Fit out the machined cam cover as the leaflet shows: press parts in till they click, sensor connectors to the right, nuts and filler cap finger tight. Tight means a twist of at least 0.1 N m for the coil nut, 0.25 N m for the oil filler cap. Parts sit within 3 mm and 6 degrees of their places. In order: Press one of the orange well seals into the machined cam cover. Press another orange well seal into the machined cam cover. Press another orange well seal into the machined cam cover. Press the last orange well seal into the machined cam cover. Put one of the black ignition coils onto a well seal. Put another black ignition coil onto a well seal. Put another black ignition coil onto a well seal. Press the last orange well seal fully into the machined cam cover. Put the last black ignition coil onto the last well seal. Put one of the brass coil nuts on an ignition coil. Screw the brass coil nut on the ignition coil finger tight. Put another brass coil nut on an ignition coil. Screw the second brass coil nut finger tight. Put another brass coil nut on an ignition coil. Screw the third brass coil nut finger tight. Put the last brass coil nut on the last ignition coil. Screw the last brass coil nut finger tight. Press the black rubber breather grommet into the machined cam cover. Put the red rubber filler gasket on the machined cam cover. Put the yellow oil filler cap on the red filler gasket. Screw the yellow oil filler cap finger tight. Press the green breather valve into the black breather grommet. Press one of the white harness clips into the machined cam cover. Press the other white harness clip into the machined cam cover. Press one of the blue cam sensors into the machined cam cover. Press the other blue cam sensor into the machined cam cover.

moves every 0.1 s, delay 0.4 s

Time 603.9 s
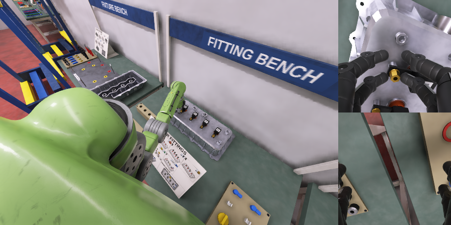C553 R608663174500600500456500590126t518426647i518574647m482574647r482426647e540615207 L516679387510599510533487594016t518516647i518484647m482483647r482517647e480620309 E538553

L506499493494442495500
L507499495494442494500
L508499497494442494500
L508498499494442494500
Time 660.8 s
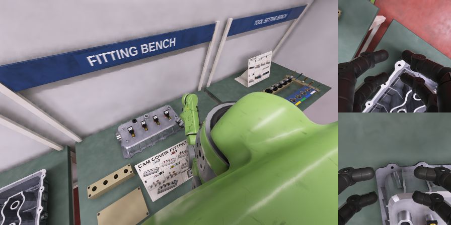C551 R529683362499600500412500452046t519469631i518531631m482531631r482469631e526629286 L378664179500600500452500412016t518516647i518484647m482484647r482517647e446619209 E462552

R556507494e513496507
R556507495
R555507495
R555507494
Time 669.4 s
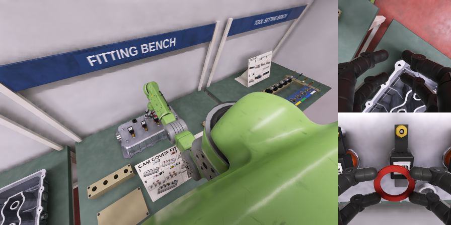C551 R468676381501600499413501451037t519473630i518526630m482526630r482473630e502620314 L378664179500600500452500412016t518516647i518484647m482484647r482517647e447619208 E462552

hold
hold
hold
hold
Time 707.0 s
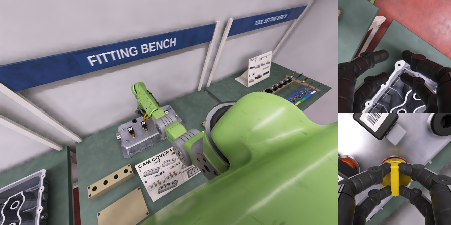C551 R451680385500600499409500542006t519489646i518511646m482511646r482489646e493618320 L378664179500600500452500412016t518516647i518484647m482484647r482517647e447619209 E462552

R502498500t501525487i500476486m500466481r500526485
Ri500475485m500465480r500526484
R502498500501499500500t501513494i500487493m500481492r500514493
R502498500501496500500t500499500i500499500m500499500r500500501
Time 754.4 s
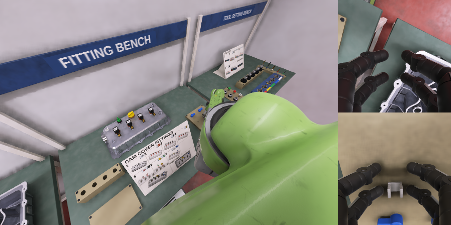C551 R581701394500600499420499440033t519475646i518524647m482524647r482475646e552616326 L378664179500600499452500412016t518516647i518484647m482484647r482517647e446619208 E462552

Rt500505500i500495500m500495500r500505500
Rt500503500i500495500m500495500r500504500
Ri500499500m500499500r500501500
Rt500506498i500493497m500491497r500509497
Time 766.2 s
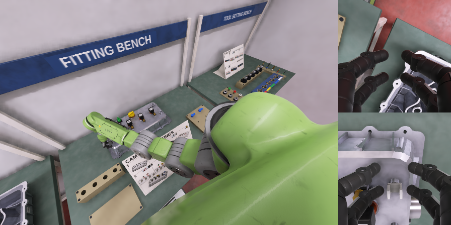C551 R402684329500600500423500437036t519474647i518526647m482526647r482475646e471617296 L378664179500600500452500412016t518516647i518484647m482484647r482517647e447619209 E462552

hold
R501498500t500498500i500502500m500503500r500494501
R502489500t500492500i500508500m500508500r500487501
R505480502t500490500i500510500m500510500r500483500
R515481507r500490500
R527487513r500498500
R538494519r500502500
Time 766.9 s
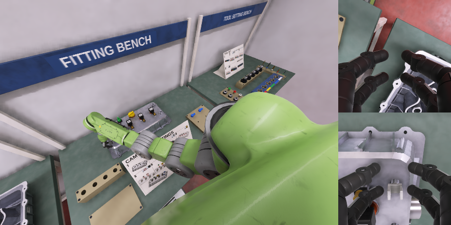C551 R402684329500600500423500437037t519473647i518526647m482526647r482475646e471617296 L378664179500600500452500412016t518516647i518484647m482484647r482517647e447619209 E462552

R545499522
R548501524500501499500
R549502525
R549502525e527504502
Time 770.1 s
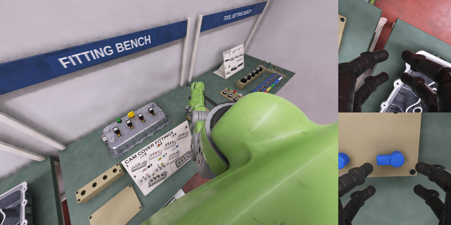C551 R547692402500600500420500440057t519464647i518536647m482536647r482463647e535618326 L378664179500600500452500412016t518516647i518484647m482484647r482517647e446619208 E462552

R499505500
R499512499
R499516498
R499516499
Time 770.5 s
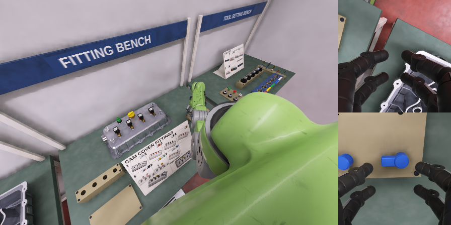C551 R548692402500600500420500440057t519464647i518536647m482536647r482463647e535618327 L378664179500600500452500412016t518516647i518484647m482484647r482517647e446620209 E462552

R499513499
R500508498
R500503499
hold
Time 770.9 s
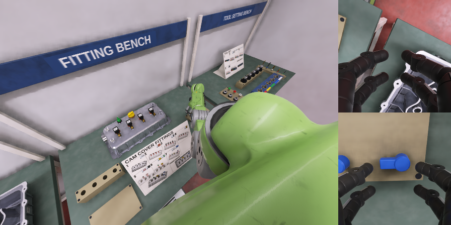C551 R547697402500600500420500440057t519464647i518536647m482536647r482463647e535618327 L378664179500600500452500412016t518516647i518484647m482484647r482517647e446619208 E462552

hold
Rt500503500i500497500m500497500r500503500
Rt500505500i500495500m500495500r500508500
Rt500505500r500510500
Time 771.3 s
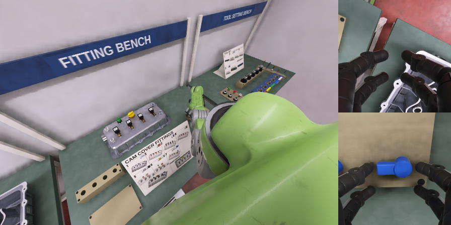C551 R547701402500600500420500440057t519464647i518536647m482536647r482463647e535619328 L378664179500600500452500412016t518516647i518484647m482484647r482517647e446619208 E462552

Rt500506500i500495500m500495500r500505500
Rt500506500i500495500m500495500r500505500
Ri500495500m500495500
Rt500509497i500487497m500488497r500514496
Rt500518494i500474491m500477492r500525491
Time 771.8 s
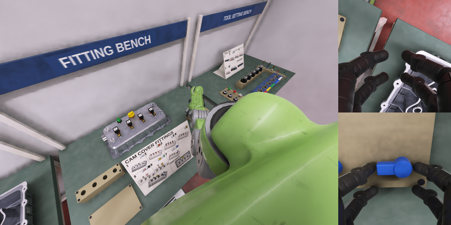C551 R547701402500600500420500440049t519468647i518532647m482532647r482469647e535619328 L378664179500600500452500412016t518516647i518484647m482484647r482517647e446619208 E462552

R500498499t500519493i500471490m500476491r500525490
R500494499t500515495i500477493m500490496r500510496
R500489499t500510497i500484496m500505503r500494503
R500484498t500507498i500488497m500511504r500489505
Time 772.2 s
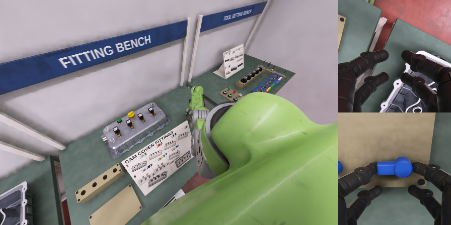C551 R547701402500600500420500440043t519472647i518530647m482525646r482476646e535619328 L378664179500600500452500412016t518516647i518484647m482484647r482517647e446619208 E462552

R500480498t500505499i500492498m500513504r500487505
R500482498t500503499i500494499m500511503r500489503
R499485499i500495499m500508502r500492502
R500491499t500505499i500492498m500501500r500499500
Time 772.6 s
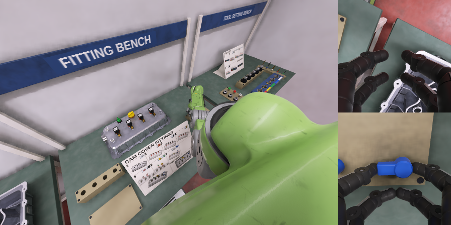C551 R547699402500600500420500440041t519472646i518529646m482509641r482493640e535619327 L378664179500600499452500412016t518516647i518484647m482484647r482517647e446619208 E462552

Rt500510498i500487497m500494498r500507498
Rt500515496i500479494m500486495r500515495
Rt500515496i500478494m500487496
Rt500516496m500491498
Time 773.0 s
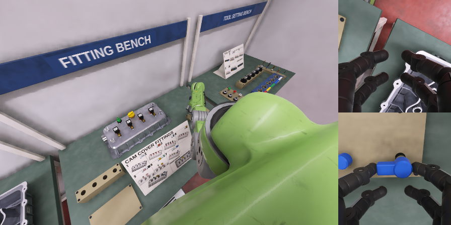C551 R547692402500600501420501440043t519471646i518530646m482523645r482480645e535618326 L378664179500600500452500412016t518516647i518484647m482484647r482517647e446619209 E462552

Rt500512497i500483496m500501501r500499501
R499498498t500509498i500487497m500507503r500493503
R498498498t500506499i500491498m500511504r500489504
Rt500505499i500493499m500510503r500490503
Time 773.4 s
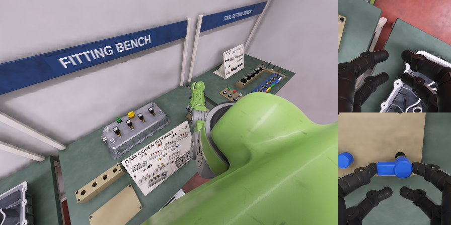C551 R547691402500600500420500440041t519472646i518529646m482512641r482491641e535618326 L378664179500600499452500412016t518516647i518484647m482484647r482517647e446619208 E462552

Rt500505499i500494499m500508502r500492502
Rt500504499i500495499m500505501
Rt500505499i500494499
Rt500507499i500490498m500497500r500503500 B503498504
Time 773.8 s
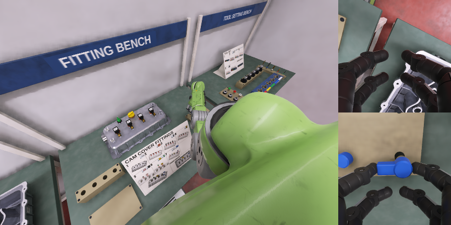C551 R547691402500600500420500440042t519472647i518529646m482516644r482487643e535618326 L378664179500600500452500412016t518516647i518484647m482484647r482517647e446619208 E462552

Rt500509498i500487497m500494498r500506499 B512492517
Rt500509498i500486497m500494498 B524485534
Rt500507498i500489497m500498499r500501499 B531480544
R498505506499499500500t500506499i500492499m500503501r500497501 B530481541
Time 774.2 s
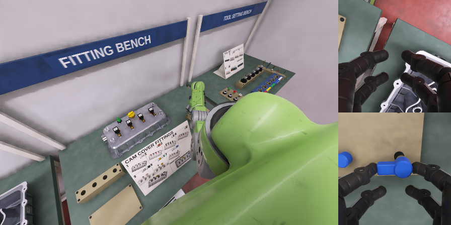C551 R547691402500600500420500440043t519471647i518530647m482523646r482479645e535618326 L378664179500600500452500412016t518516647i518484647m482484647r482517647e446619208 E462552

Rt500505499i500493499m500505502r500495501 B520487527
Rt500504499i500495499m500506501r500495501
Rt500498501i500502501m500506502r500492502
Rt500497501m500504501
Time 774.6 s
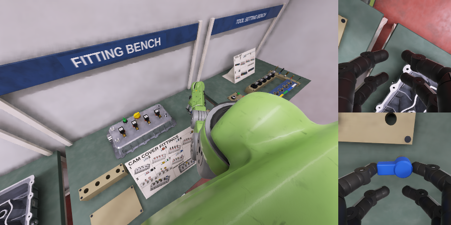C551 R546690403500600501420501440042t519472647i518530647m482518644r482484644e534618329 L378664180500600500452500412016t518516647i518484647m482484647r482517647e446620211 E462552

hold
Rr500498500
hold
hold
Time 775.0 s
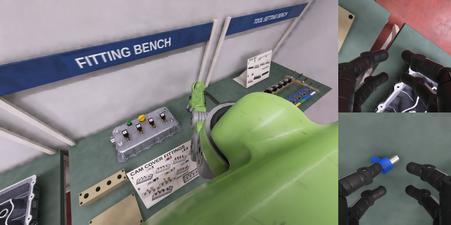C552 R547692399500600499421500439033t519476646i518524646m482524646r482478646e535618321 L378663176500600499452499412016t518516647i518484647m482484647r482517647e447619204 E462552

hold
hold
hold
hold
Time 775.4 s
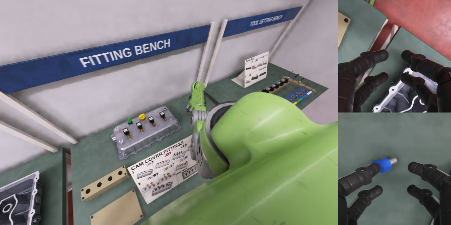C551 R546691403500600501421500439037t519474647i518526647m482526647r482474647e535618328 L378664180500600500452500412016t518516647i518484647m482484647r482517647e446620210 E462552

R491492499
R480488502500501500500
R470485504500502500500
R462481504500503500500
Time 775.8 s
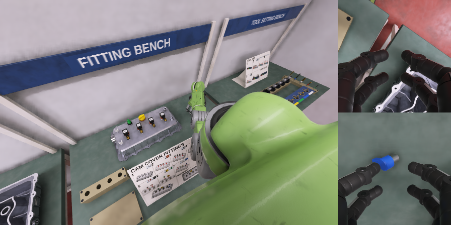C551 R546691401500600500421500439037t519474647i518526647m482526647r482474647e535618325 L378664179500600499452500412016t518516647i518484647m482484647r482517647e446619208 E462552

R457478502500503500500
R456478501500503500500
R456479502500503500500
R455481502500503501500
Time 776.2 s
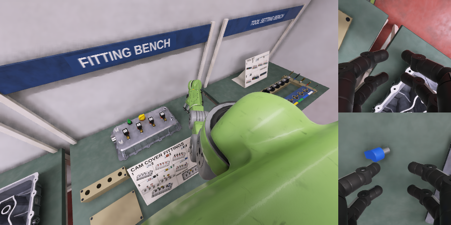C551 R539687403500600501420500440037t519474647i518526647m482526647r482474647e531617326 L378664179500600499452500412016t518516647i518484647m482484647r482517647e446619208 E462552

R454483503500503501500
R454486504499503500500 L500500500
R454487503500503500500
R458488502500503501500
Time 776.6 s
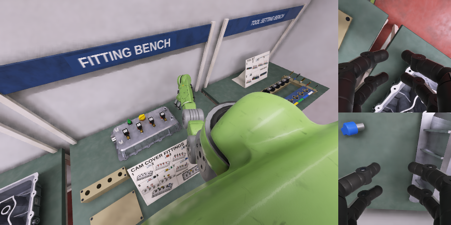C551 R520678405501600501417501444037t519474647i518526647m482526647r482474647e523615327 L378664179500600500452500412016t518516647i518484647m482484647r482517647e447620209 E462552

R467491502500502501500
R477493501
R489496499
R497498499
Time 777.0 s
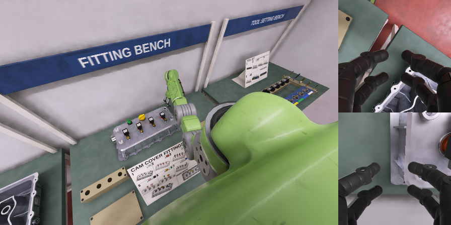C551 R499672407501600500415501448037t519474647i518526647m482526647r482474647e514610331 L378664179500600499452500412016t518516647i518484647m482484647r482517647e447619208 E462552

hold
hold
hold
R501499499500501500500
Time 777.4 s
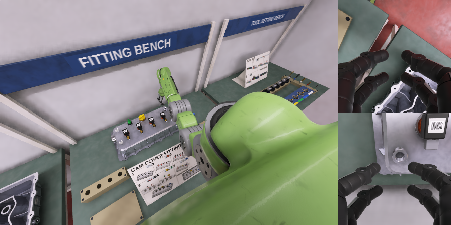C551 R489669408500600500414500450037t519474647i518526647m482526647r482474647e509607333 L378664179500600500452500412016t518516647i518484647m482484647r482517647e447619208 E462552

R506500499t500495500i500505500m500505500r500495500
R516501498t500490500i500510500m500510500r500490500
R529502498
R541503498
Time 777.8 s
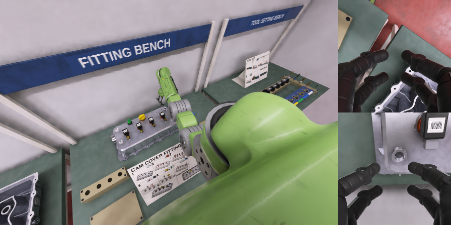C551 R488669408500600500414500450037t519474647i518526647m482526647r482474647e508607333 L378664179500600500452500412016t518516647i518484647m482484647r482517647e447619208 E462552

R548504498
R550505498
R550507498m500501500
R549509498
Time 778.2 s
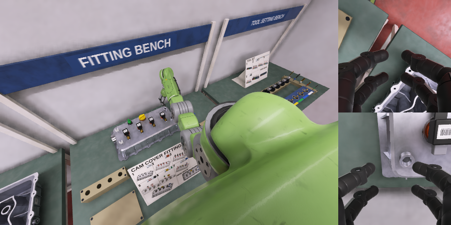C551 R495669408500600500413500450053t519465647i518534647m482534647r482466647e512608332 L378664179500600500452500412016t518516647i518484647m482484647r482517647e447619208 E462552

R548510498
R548512498
R549514497
R549514498
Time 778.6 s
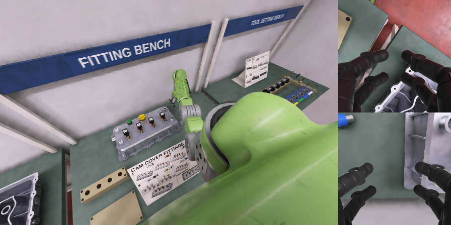C551 R516672407500600500413500450056t519464647i518536647m482536647r482464647e522612330 L378664179500600500452500412016t518516647i518484647m482484647r482517647e446619208 E462552

R546514498e520497503
R544516498
R538514498
R529510498
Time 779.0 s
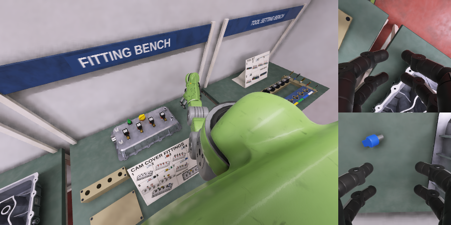C551 R538678406500600500413500450056t519464647i518536647m482536647r482464647e531614329 L378664179500600500452500412016t518516647i518484647m482484647r482517647e447619208 E462552

R518505498
hold
hold
hold
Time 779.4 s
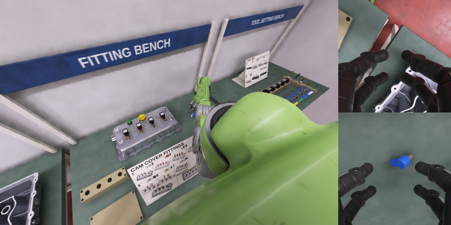C551 R557685405499600500413499450056t519464647i518536647m482536647r482464647e540612331 L378664179500600500452500412016t518516647i518484647m482484647r482517647e446619208 E462552

hold
B500497500
B499490500
B498479500
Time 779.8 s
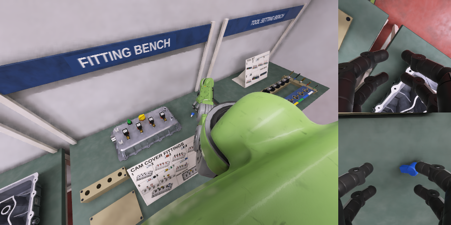C551 R561687405500600500413500450056t519464647i518536647m482536647r482464647e542612331 L378664179500600500452500412016t518516647i518484647m482484647r482517647e446619208 E462552

B497468500
R505503502 B495459499
B494453499
B494449499
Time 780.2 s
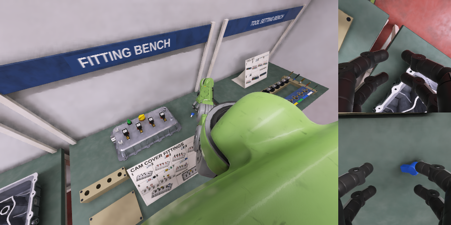C551 R562686406500600500413500450056t519464647i518536647m482536647r482464647e544612332 L378664180500600500452500412016t518516647i518484647m482484647r482517647e448620209 E462552

B495447500
B495449500
R498498498 B495452499
B495458499
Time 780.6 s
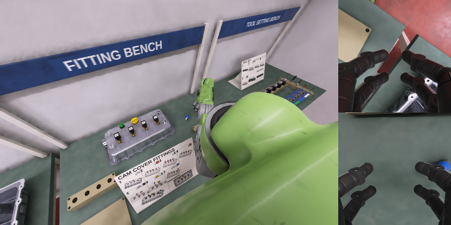C551 R562687405500600500413500450056t519464647i518536647m482536647r482464647e543612332 L379664179500600500452500412016t518516647i518484647m482484647r482517647e448619209 E462552

B496466500
B497476500
B498486500
hold
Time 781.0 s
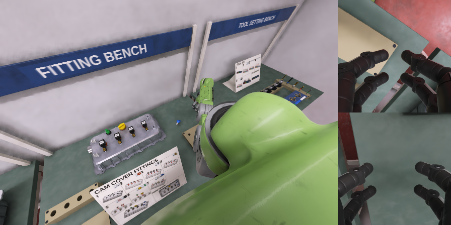C551 R561687405500600500413500450056t519464647i518536647m482536647r482464647e541612331 L377664179500600499452499412016t518516647i518484647m482484647r482517647e445619208 E462552

hold
hold
hold
hold
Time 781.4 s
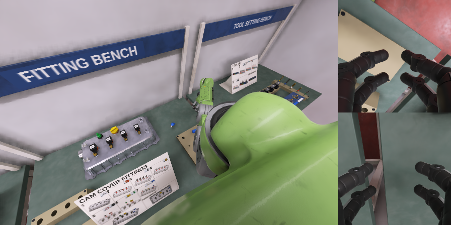C551 R560687405500600500413500450056t519464647i518536647m482536647r482464647e540612330 L377663178500600499452499412016t518516647i518484647m482484647r482517647e444619207 E462552

hold
hold
hold
hold
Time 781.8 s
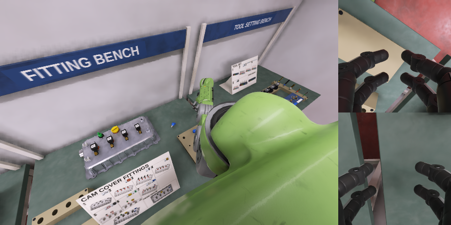C551 R562686406500600500413500450056t519464647i518536647m482536647r482464647e543612332 L378664179500600500452500412016t518516647i518484647m482484647r482517647e447620209 E462552

hold
R491496494500506500500t500506500i500495500m500495500r500505500
R483496490500512500500
R473497485500518500500t500506500i500495500m500495500r500505500
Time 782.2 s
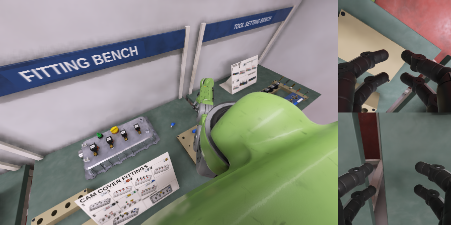C551 R561687405500600500413500450056t519464647i518536647m482536647r482464647e542612331 L378664179500600499452499412016t518516647i518484647m482484647r482517647e446619208 E462552

R464497482500524500500t500505500i500495500m500495500r500505500
R459498479500527500500i500495500m500495500r500505500
R457499478499529500500t500507498i500490498m500491498r500509498
R456501478499530501500t500501500i500498500m500498500r500502500
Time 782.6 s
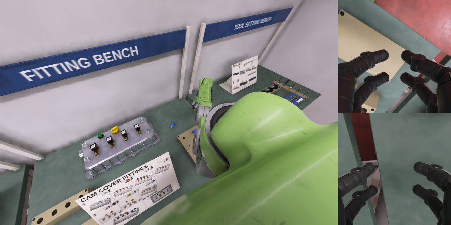C551 R558686403500600500409500458049t519468647i518533647m482533647r482467647e540615328 L378664179500600499452500412016t518516647i518484647m482484647r482517647e446619208 E462552

R456503478500529501500t500499500
R457505478499529501500
R458506479499529500500
R460508480500527500500
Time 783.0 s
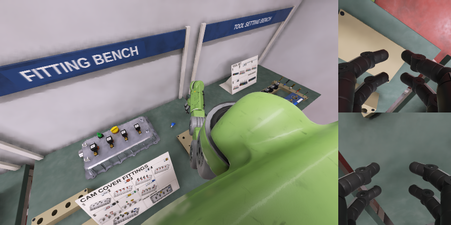C551 R541685396501600500400501497037t519474647i518526647m482527646r482473646e532623319 L378664179500600499452500412016t518516647i518484647m482484647r482517647e446619209 E462552

R464509481500525501500
R472507485499520501500
R481504489499513501500
R490502494500507501500
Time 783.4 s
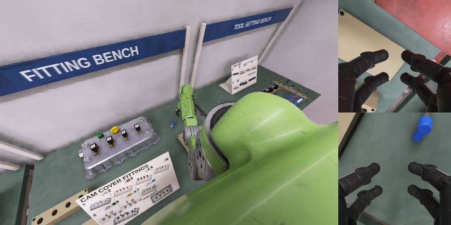C551 R521687387501600500409501541038t519473647i518526647m482527647r482473647e524629310 L378664179500600499452500412016t518516647i518484647m482484647r482517647e447620209 E462552

hold
hold
hold
hold
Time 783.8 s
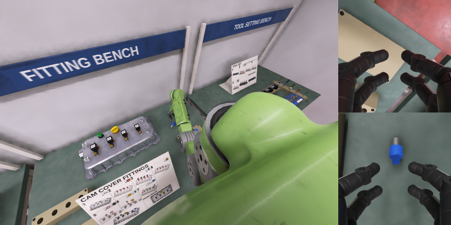C551 R509690381501600500425501566038t519473647i518526647m482527647r482473647e520633305 L378664179500600500452500412016t518516647i518484647m482484647r482517647e447620209 E462552

hold
R501499500
hold
R501500500
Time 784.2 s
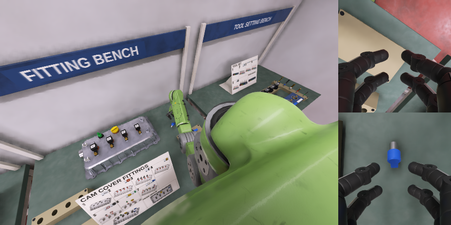C551 R508691380500600500427500568038t519473647i518526647m482527647r482473647e520633304 L378664179500600500452500412016t518516647i518484647m482484647r482517647e447619209 E462552

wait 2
R501503499494500505500
R502507500489500510500
R502509502487500512500
R502510501486500513500
